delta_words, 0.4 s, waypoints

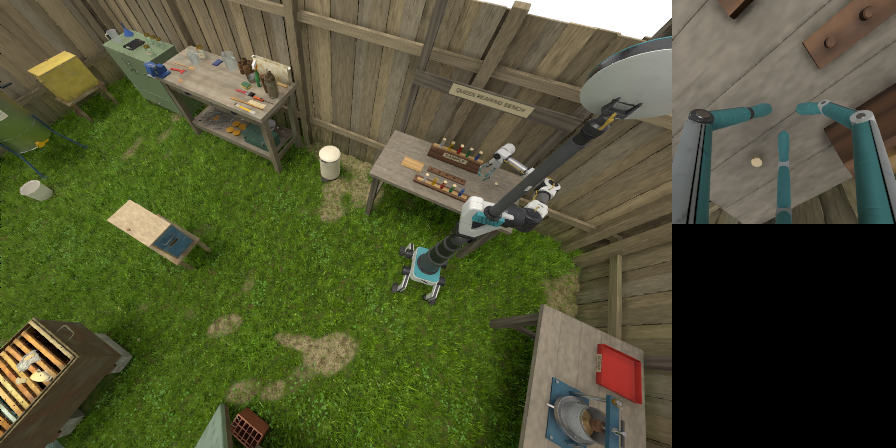R 1189 1536 1197, 0 100 0, 11 0 99, 37, tips 0 -24 200, 21 12 200, -22 12 199. Base. Camera 2446, 0 89 45, 100 0 0

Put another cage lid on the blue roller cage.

R right 166 down 63 away 2 tipaway 0 close 1t500500500i500500499m500500500 B500500500
